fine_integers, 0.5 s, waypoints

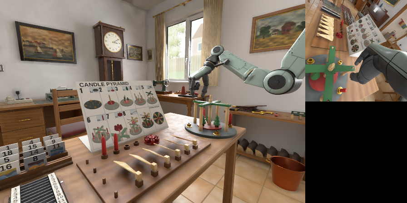R 560 194 183, 0 -1 -100, 20 98 -1, 19, tips 19 30 148, 20 83 150, 8 52 88, -13 48 79. Camera -105 724 273, 92 -35 -16, -35 -94 -1
55982,19358,18350,-3151,-31250,95,1869,1933,2973,14831,2017,8285,15017,818,5219,8849,-1333,4802,7917

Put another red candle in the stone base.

49325,38283,16318,-4102,-31147,36,1890,1919,2999,14830,2008,8261,15011,810,5267,8893,-1333,4817,7897
